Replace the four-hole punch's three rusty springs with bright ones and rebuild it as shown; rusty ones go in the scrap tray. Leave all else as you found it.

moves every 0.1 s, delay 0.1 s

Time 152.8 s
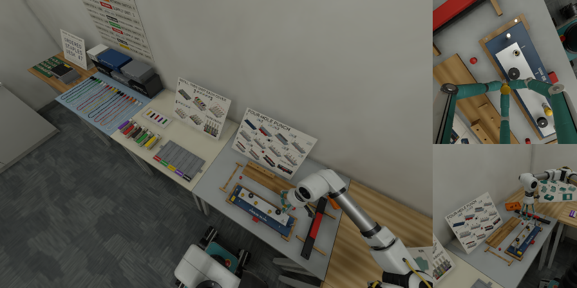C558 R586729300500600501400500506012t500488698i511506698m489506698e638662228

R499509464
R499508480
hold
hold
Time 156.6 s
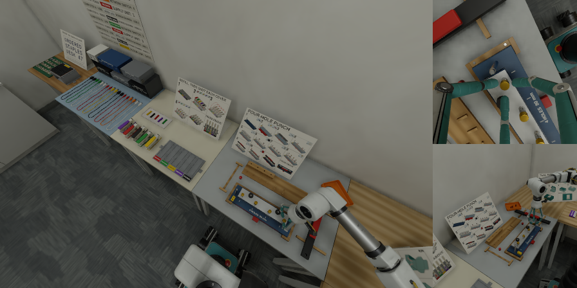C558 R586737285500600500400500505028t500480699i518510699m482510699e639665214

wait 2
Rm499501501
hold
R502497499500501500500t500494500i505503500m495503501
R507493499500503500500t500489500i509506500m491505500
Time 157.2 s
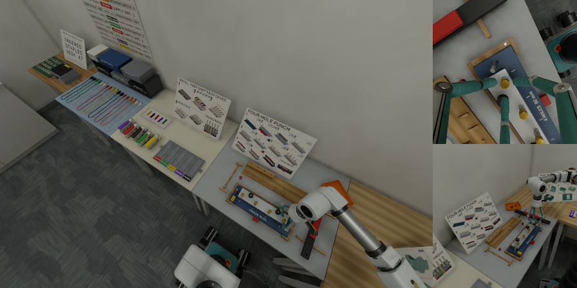C558 R586736285500600500400500505032t500478699i520511700m480512700e639665215

R518492498500507500500t500484500i513508500m487508500
R532495497500511499500t500483500i515508500m485509500
R546501496500515499500t500483500i515508500m485509500
R556507495500517500500t500483500i516509500m485509500
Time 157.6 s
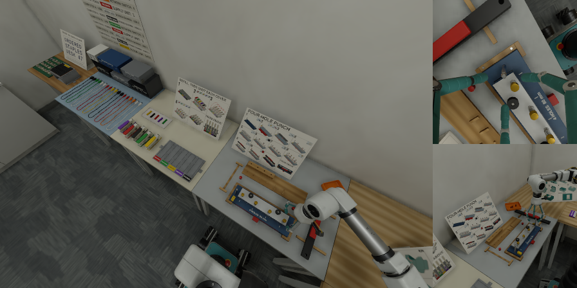C558 R594734285500600500401500514070t500458700i535520700m465521700e640664210

R561512495500519500500t500487500i513508500m487507500e499498464
R563516495500520500500t500492500
R560518495500520499500
R556521495500519499500
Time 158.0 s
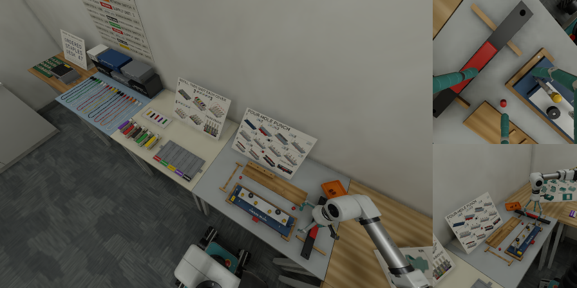C558 R615739284499600500407499536103t500442700i550529700m450529700e639663199

R546522496500516499500
R532521497500512499500
R519515498501508499500
R508508499
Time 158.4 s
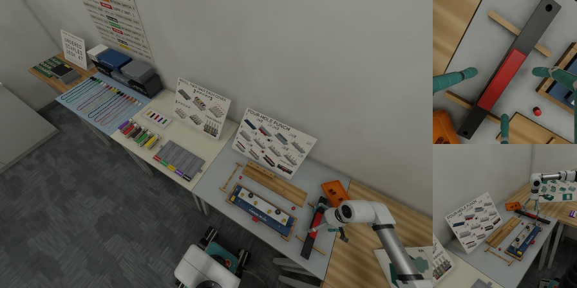C558 R628746283499600500414500551104t500442700i551529700m449529700e638665195

hold
hold
hold
hold
R499507499500501500500
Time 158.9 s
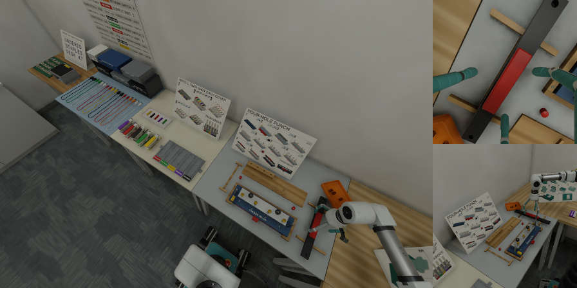C558 R631748282500600500416500554104t500442700i551529700m449529700e638665194

R499515498
R499522498
R499523499
R499517499
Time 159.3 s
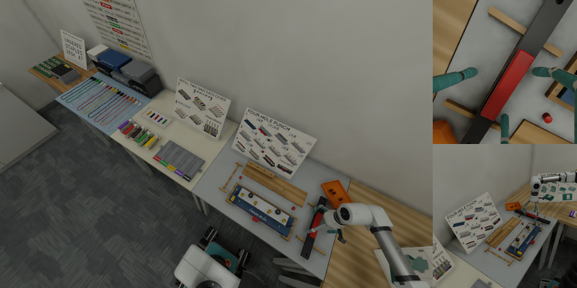C558 R631752282500600500416500554104t500442700i551529700m449529700e638667194

hold
hold
hold
hold
Rt500523500i488493500m512493500
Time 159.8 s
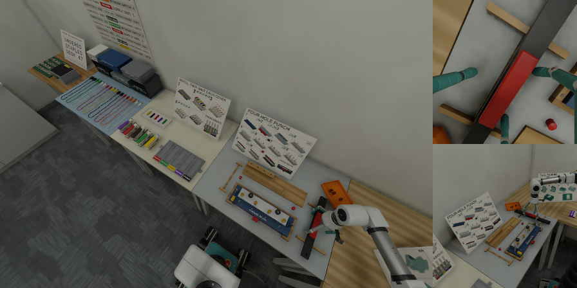C558 R631757282500600500416500555104t500442700i551529700m449529700e638668194

Rt500521501
Rt500520500
Rt500517500i495497499m505497499
R499499500t500517500i496497499m504498499
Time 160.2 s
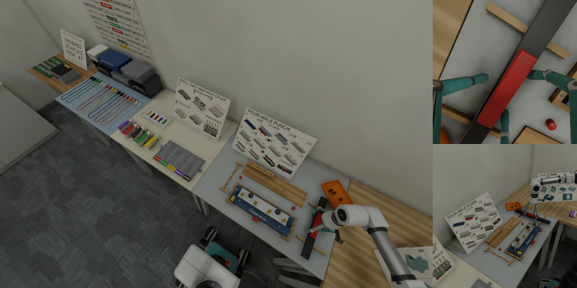C558 R631757282500600500416500554075t500462700i541524700m459523700e638668194

Rt500516499i496497498m504498498
Rt500512499m502498499
Rt500518497i498497499m501498499
Rt500520496i499496501m499496501
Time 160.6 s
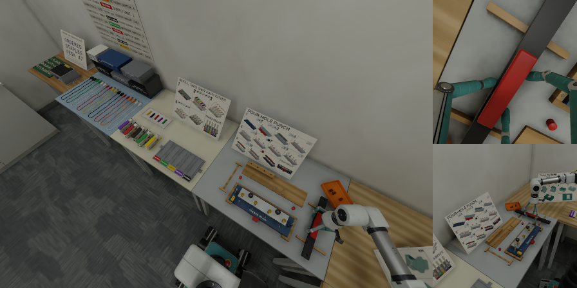C558 R631757282500600500416500555061t500478701i538523699m463524699e638668194

Rt500523494i500493502m498494501
Rt500523492i501488502m498489502
Rt500522491i502483501m498484501
hold
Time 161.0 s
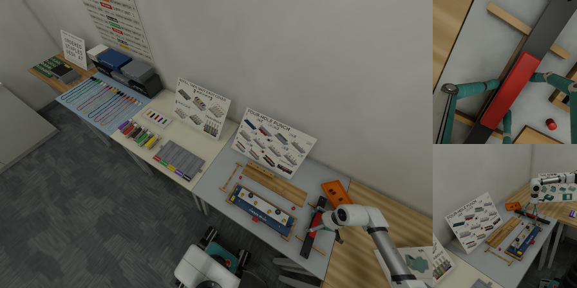C558 R631757282500600500416500554061t500484701i538528700m461527700e638668194

hold
R499492499500498499500
R499484499500496499500
R498471500500491499500
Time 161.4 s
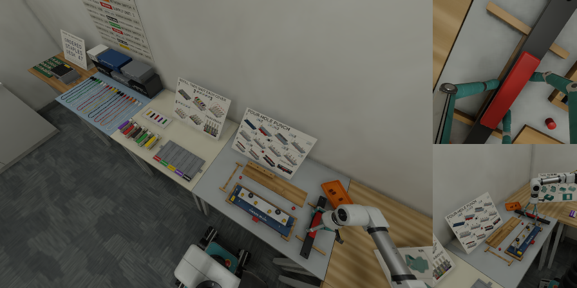C558 R631756282500600500416499554061t500483700i538527701m461526701e638668194

R496460501500486500500
R494450502500481500500e501484498
R491445502500478500500
R486442504500477500500
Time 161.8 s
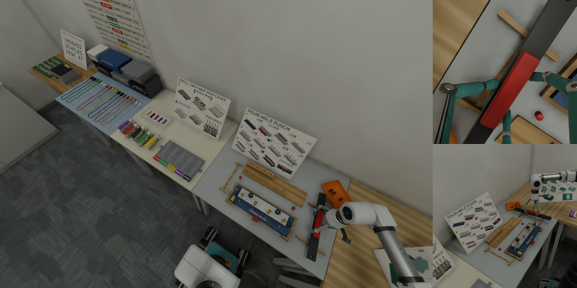C558 R630745282500600500409500542061t500483700i539526701m462526701e638665193

R481443505499476500500
R475446507499476500500
R470450508499476500500
R464455510500477500500
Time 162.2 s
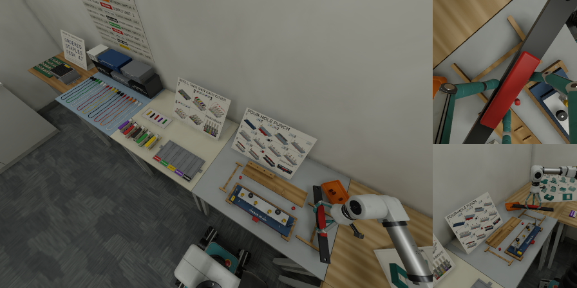C558 R625727284500600500401500515061t500483700i539526701m462526701e639660196

R458461512500476500500
R453469514500476500500
R449477515500476500500e500490532
R446486516500477500500
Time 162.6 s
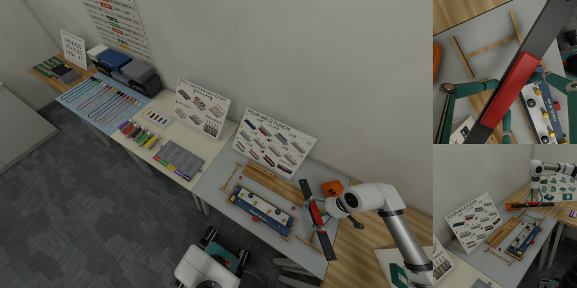C558 R612713288500600500401500487061t500483700i539526701m462526701e639656205

R444492516500477500500
R444500516500477500500
R444505516500476500500
R445511515500476500500
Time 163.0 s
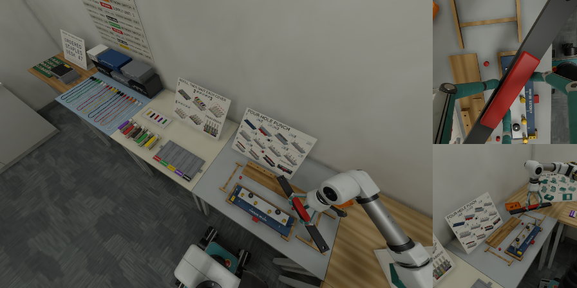C558 R594711293500600500408501461061t500483700i539526701m462526701e639654219

R446516515500476501500
R448521515500477501500
R451525514500477500500
R456529512500477500500
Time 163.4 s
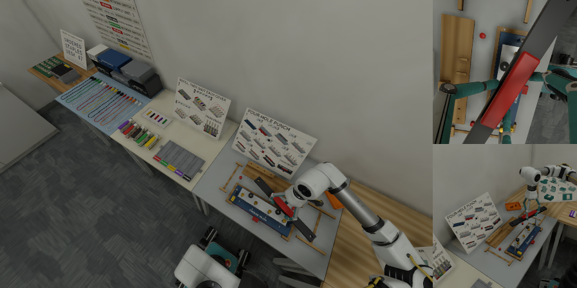C558 R577716298500600500422500437061t500483700i539526701m462526701e636656234

R462531510500479500500e488514529
R472528507500483501500
R483522504501488500500
R491513502501493500500
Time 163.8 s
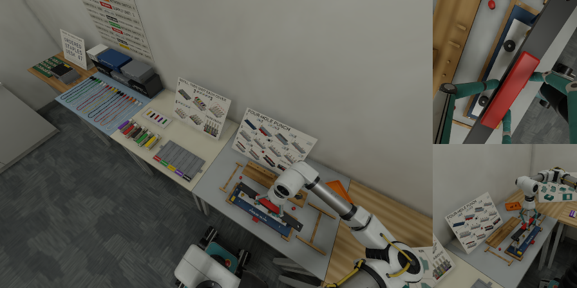C558 R564726302500600500440500420061t500483700i539526701m462526701e631661246

R496506500
hold
hold
hold
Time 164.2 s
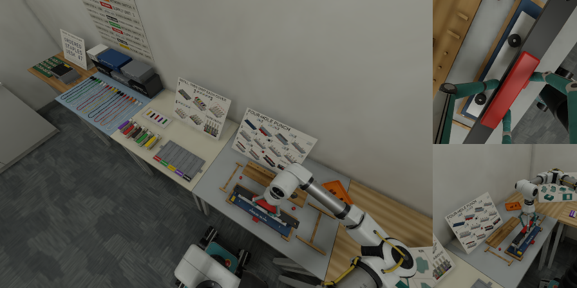C558 R562730302500600500445500416061t500483700i539526701m462526701e631663247

hold
R499500500
R499502499
R499504499
R499505499
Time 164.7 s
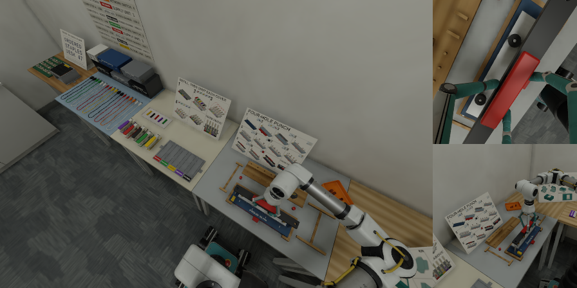C558 R562731302500600500445500416061t500483700i539526701m462526701e631663247

R499505500
R499505500
R499505500
R498506499
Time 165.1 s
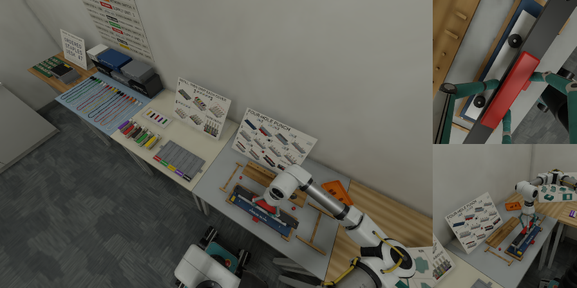C558 R563733302500600500445501416061t500483700i539526701m462526701e631665247

R498506499
R498506499
R499505500
R499505500
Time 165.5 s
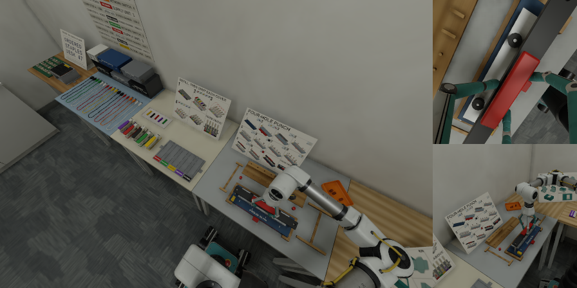C558 R562736302500600500445500416061t500483700i539526701m461526701e631666247

R499505500
R499506500
hold
R499502500
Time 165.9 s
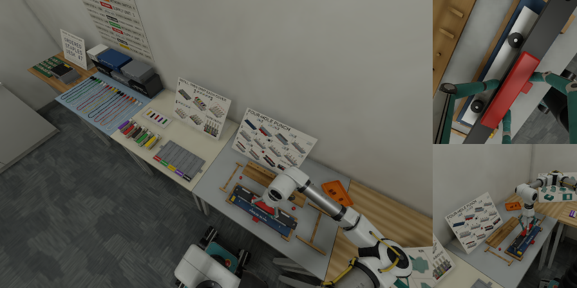C558 R563738302500600500445500416061t500483700i539526701m461526701e631667246

hold
hold
R499497500
R499493500
R499489500
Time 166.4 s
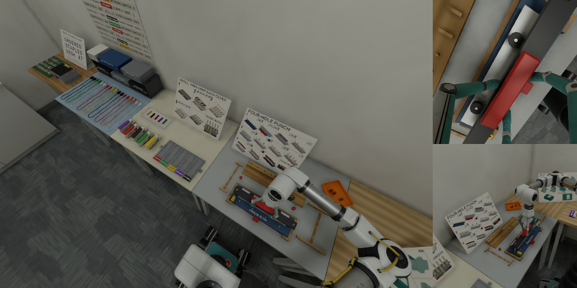C558 R563739302500600500445500416061t500483700i539526701m461527701e631668246

R499485499500500500500
R499482499
R499481500
R499482500
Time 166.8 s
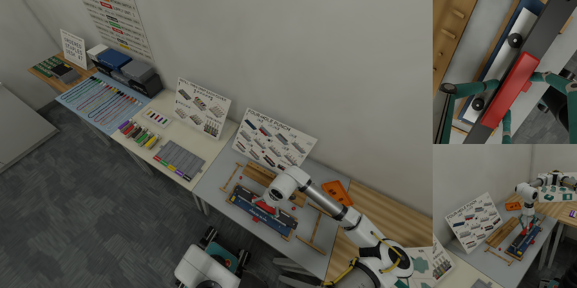C558 R563735302500600500445500416061t500483700i539526702m461526701e631666246

R498485500
hold
hold
hold
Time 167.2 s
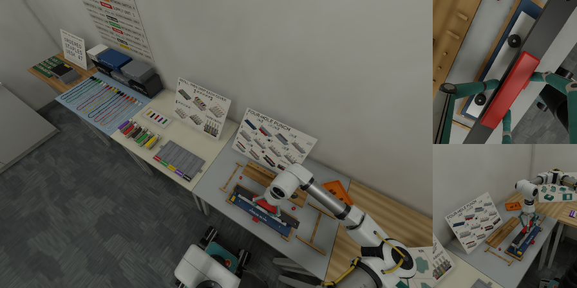C558 R563730302500600500445500416061t500483700i539526702m461526701e631664247

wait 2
R499501499
R499503499
R498505499
R498506500
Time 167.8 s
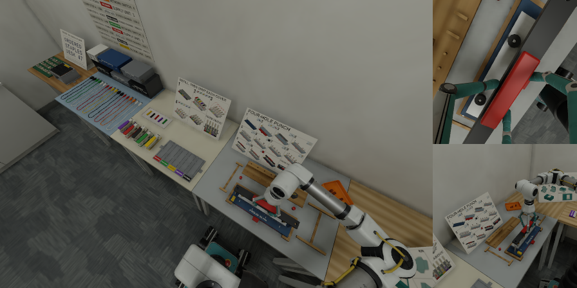C558 R563731302500600500445500416061t500483700i539526702m461526701e631664247

R498506500
R499506500
R499506499
R499506499
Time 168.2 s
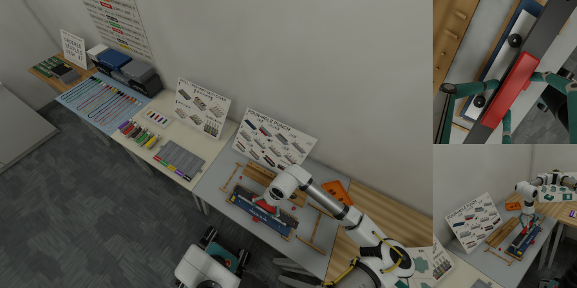C558 R562733302500600500445500416061t500483700i539526702m461526701e631665247

R498506500
R498505500
R499506500
R499506500
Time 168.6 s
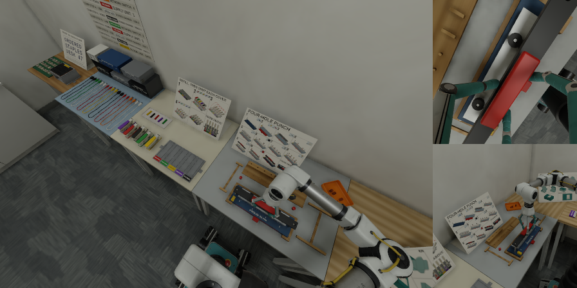C558 R562736302500600500445500416061t500483700i539526702m461526701e631667247

R499506500
R499505500
hold
hold
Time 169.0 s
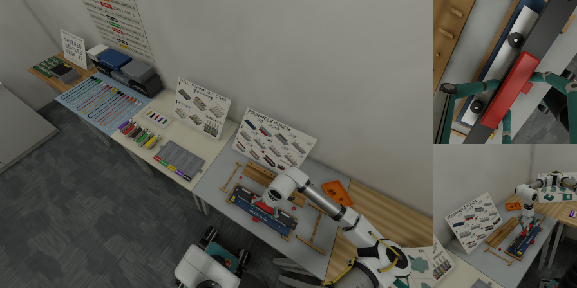C558 R563738302500600500445500416061t500483700i539526702m461527701e631668247

hold
R499496500
R499493500
R499489500
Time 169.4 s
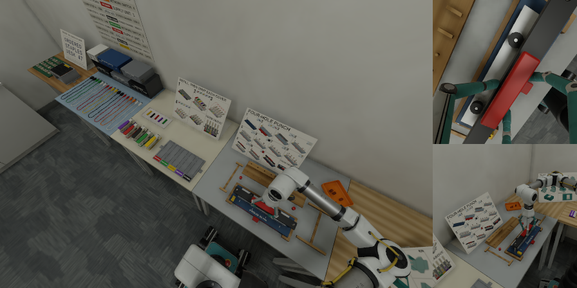C558 R563739302500600500445500416061t500483700i539526702m461527701e631668246

R499485500
R499482500e502490498
R499481500e502488499
R499482500
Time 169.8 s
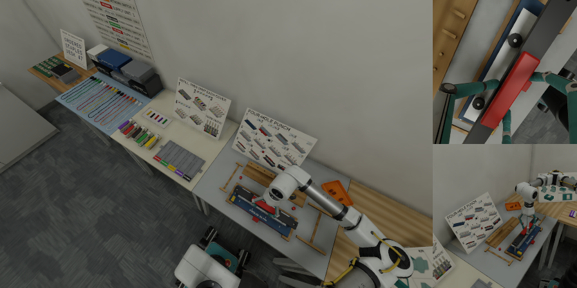C558 R563734303500600500445500416061t500483700i539526702m461526701e631666247

R498486499
R498490499
hold
hold
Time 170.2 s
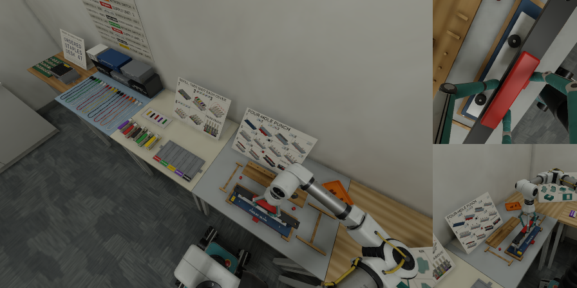C558 R562730302500600500445500416061t500483700i539526702m461526701e631663247

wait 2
R498501499
R498503499
R498505498
R498505499
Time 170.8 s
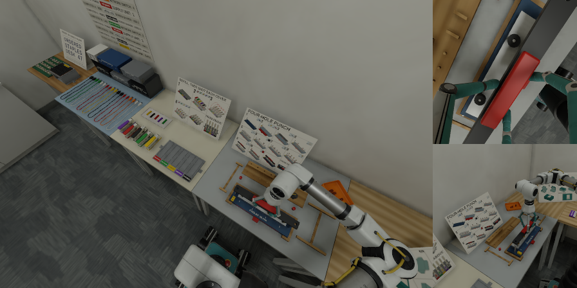C558 R562730302500600500445500416061t500483700i539526702m461526701e631663247

R498505499
R498505500
R499506500
R499506500
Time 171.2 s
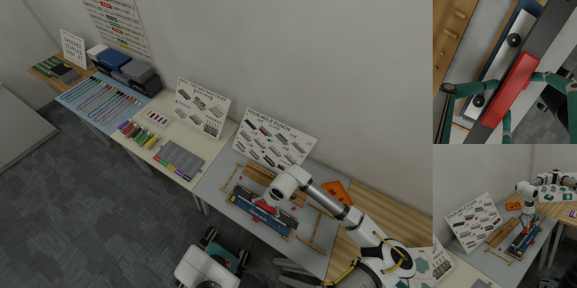C558 R562733302500600500445500416061t500483700i539526702m461526701e631664247

R499506499
R498506499
R498505499
R499506500
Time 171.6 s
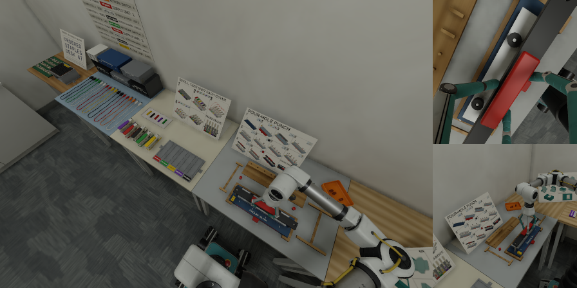C558 R562735302500600500445500416061t500483700i539526702m461526701e631665246

R499506500
R498506500
R498504499
hold
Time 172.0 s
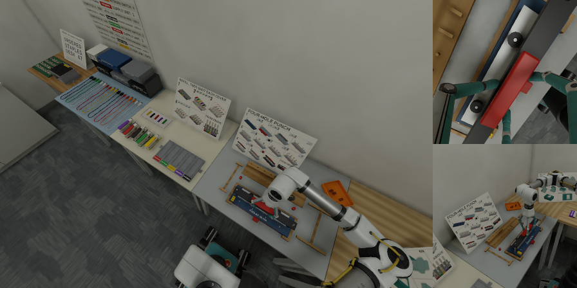C558 R562738302500600500445500416061t500483700i539526702m461526701e631667246

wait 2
R499496499
R499493499
R499489499
R498485499
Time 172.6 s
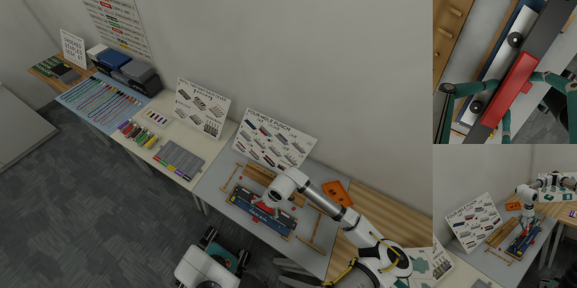C558 R562738302500600500445500416061t500483700i539526702m461526701e631667246

R498482500
R499481500
R499482500
R499486500
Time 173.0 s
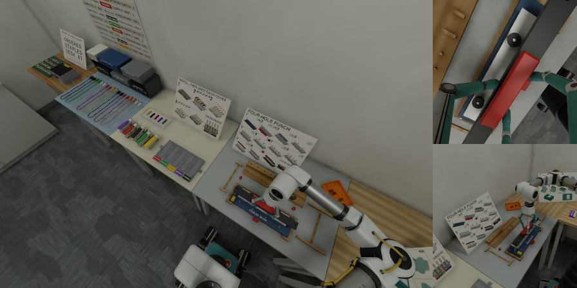C558 R562734302500600500445500416061t500483700i539526702m461526701e631665246

R499490500
hold
hold
hold
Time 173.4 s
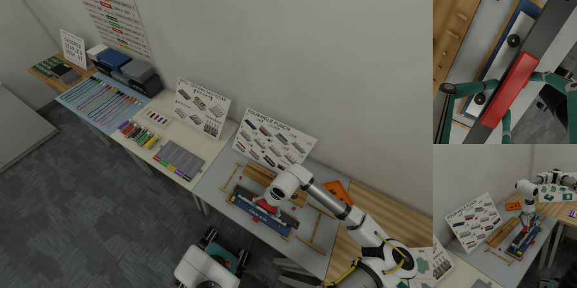C558 R562730302500600500445500416061t500483700i539526702m461526701e631663247

hold
R498499500
R499502501
R500504501
R500505501
R499505501
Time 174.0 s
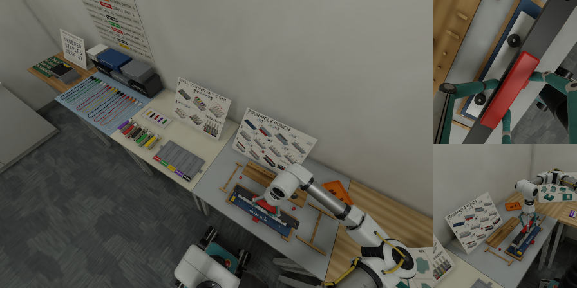C558 R562730302500600500445500416061t500483700i539526702m461526701e631663247

R499506500
R498506500
R499506499
R499506500
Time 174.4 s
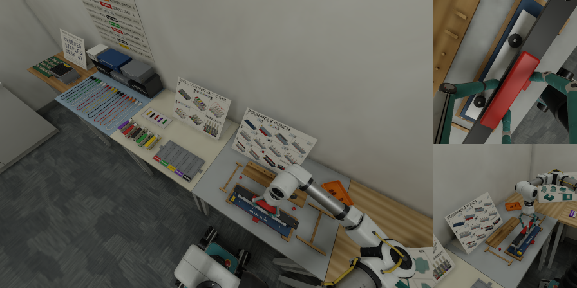C558 R562732302500600500445500416061t500483700i539526702m461526701e631665247

R499506500
R499506500
R499506500
R499507500t500502500i500495497m500495498
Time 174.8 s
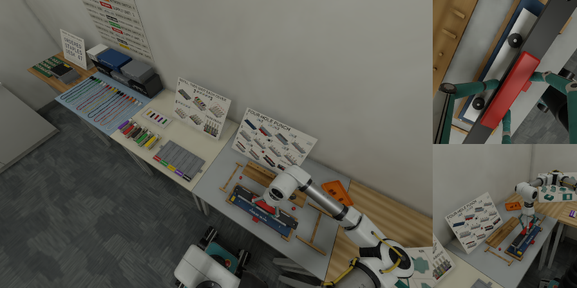C558 R562735302500600500445500416061t500483700i539526702m461526701e631666247

R499506500t500503499i502493496m499492496
R499506500t500505499i505491496m498490496
R499504501t500509497i504487496m499486496
Rt500513496i503485497m499484499
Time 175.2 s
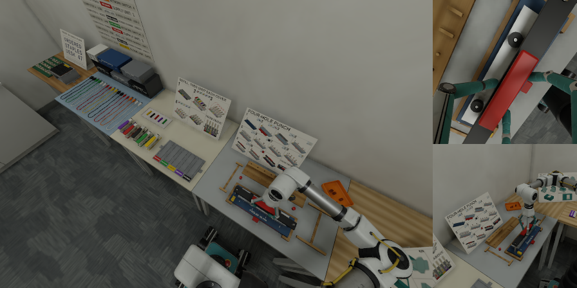C558 R562737302500600500445500416062t500481700i539526698m461525697e631667246

R500502501t500516495i502482500m499481502
R499499500500500500500
R500499501
Rt500505499i499498502m500498501
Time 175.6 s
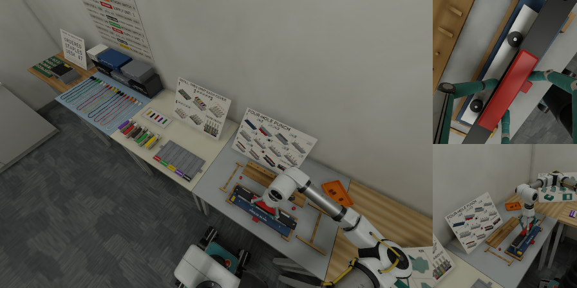C558 R562738302499600500445500416061t500481700i540524698m461524699e631667246

Rt500510498i498497502m500498501
Rt500513497i497495502m500496501
Rt500516496i497491501m501492500
Rt500517495i497487500m501487499
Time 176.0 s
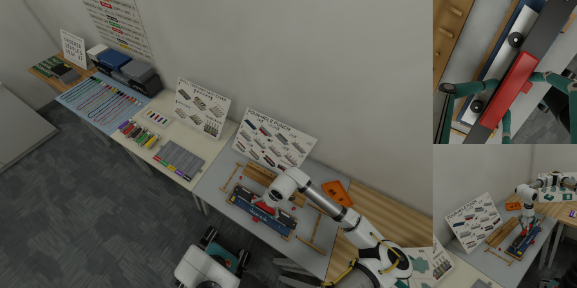C558 R562738302499600500445500416062t500482700i539527701m461527700e631668246

Ri495491499m505491499
R499498500500500499500t500507498i499493500m501494500
Rt500499500i501500500m499500500
R499497500i502501500m499501500
